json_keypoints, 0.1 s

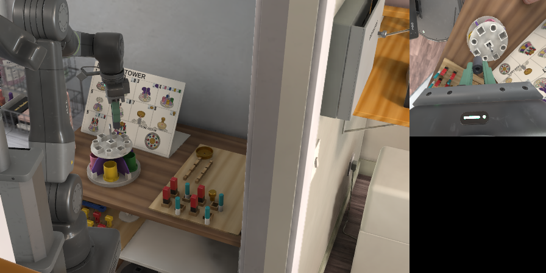R 455 -66 230, 0 -1 -100, 93 35 -1, 20. Base. Camera -1002 -455 1126, 84 7 -55, 9 -100 1
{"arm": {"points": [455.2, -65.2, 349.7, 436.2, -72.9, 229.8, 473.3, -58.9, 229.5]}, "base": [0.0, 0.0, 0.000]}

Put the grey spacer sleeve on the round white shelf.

{"arm": {"points": [477.4, -43.1, 361.2, 460.7, -49.3, 241.2, 493.4, -36.9, 241.1]}}
